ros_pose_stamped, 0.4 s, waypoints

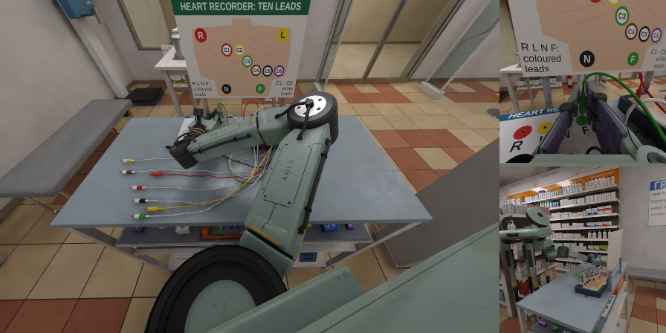R 824 -116 977, 81 -58 -4, -58 -81 2, 10. Base. Camera 228 -27 1344, 60 -23 -76, -36 -93 0
pose: {position: {x: 0.8240, y: -0.1160, z: 0.9772}, orientation: {x: 0.688, y: -0.214, z: 0.658, w: 0.219}}
gripper: {position: 0.0103}
base: {forward: 0.0000, left: 0.0000, turn_left: 0.000}

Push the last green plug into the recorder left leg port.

pose: {position: {x: 0.8240, y: -0.1160, z: 0.9691}, orientation: {x: 0.688, y: -0.214, z: 0.658, w: 0.219}}
gripper: {position: 0.0000}
base: {forward: -0.0001, left: -0.0001, turn_left: 0.000}
